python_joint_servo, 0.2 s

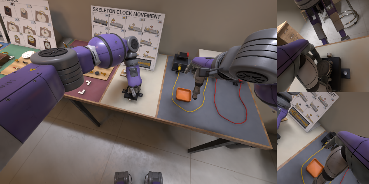R joints 67 61 -41 143 -134 96 -117, 411 -191 990, 0 0 -100, 100 0 0, 72, tips 15 -12 123, 15 106 124, 6 44 75, -10 40 66. L joints 98 7 -92 45 110 -97 -127, 487 33 828, 0 1 -100, 96 27 0, 24, tips 16 -19 106, 17 -74 107, 6 -43 71, -10 -40 63. Torso joints 437. Base. Camera 155 0 1307, 56 0 -83, 0 -100 0
right.servo_j([1.177, 1.056, -0.708, 2.504, -2.338, 1.669, -2.035])
right.gripper.move(0.072)
right.move_thumb(0.015, -0.012, 0.123)
right.move_index(0.015, 0.106, 0.124)
right.move_middle(0.006, 0.044, 0.075)
right.move_ring(-0.010, 0.040, 0.066)
left.servo_j([1.702, 0.117, -1.607, 0.785, 1.914, -1.692, -2.212])
left.gripper.move(0.024)
left.move_thumb(0.016, -0.019, 0.106)
left.move_index(0.017, -0.074, 0.107)
left.move_middle(0.006, -0.043, 0.071)
left.move_ring(-0.010, -0.040, 0.063)
torso.move(0.437)
base.move(0.000, 0.000, 0.000)

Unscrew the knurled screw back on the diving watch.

right.servo_j([1.181, 1.054, -0.707, 2.505, -2.336, 1.675, -2.034])
right.move_index(0.016, 0.106, 0.124)
right.move_ring(-0.010, 0.040, 0.067)
left.servo_j([1.694, 0.245, -1.588, 0.951, 1.976, -1.521, -1.935])
left.gripper.move(0.009)
left.move_thumb(0.016, -0.026, 0.105)
left.move_index(0.018, -0.068, 0.106)
left.move_middle(0.006, -0.043, 0.069)
left.move_ring(-0.010, -0.040, 0.061)
torso.move(0.436)
